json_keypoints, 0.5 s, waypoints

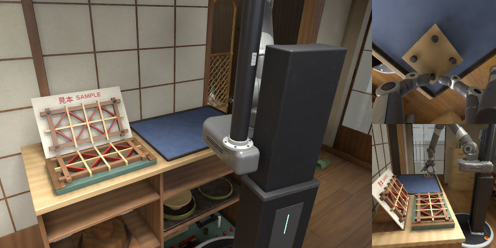R 468 -249 837, 3 -2 -100, 84 -54 4, 16, tips 0 -21 158, 30 125 156, 0 18 161, -30 125 156. Base. Camera -650 575 1432, 84 -36 -41, -38 -93 3
{"arm": {"points": [464.4, -246.5, 956.9, 453.0, -239.1, 836.3, 483.2, -258.7, 837.6], "thumb": [0.0, -20.9, 157.9], "index": [30.3, 125.2, 156.4], "middle": [0.0, 18.4, 160.5], "ring": [-30.3, 124.9, 156.5]}, "base": [0.0, 0.0, 0.000]}

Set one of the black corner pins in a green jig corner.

{"arm": {"points": [464.3, -246.6, 957.0, 459.1, -243.2, 836.6, 476.9, -254.8, 837.4], "thumb": [0.0, -16.1, 158.0], "index": [30.3, 125.6, 156.3], "middle": [0.0, 9.9, 160.6], "ring": [-30.3, 125.2, 156.2]}, "base": [0.1, 0.0, 0.000]}
